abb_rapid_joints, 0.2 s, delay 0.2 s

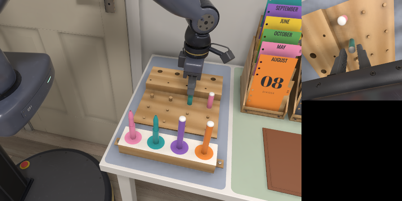R joints -13 61 67 0 53 23, 597 127 67, 0 0 -100, -17 -99 0, 25. Torso joints 545. Base. Camera 535 -436 537, -8 72 -69, 100 10 -2
MoveAbsJ [-13.3,60.6,66.8,-0.1,52.6,23.1], vmax, fine, tool0;
g_MoveTo 24.8;
Set_torso [545.1];
Set_base [0.0,0.0,0.0];

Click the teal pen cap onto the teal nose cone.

MoveAbsJ [-13.2,63.1,66.6,-0.1,50.3,23.1], vmax, fine, tool0;
Set_base [-0.2,0.0,0.0];
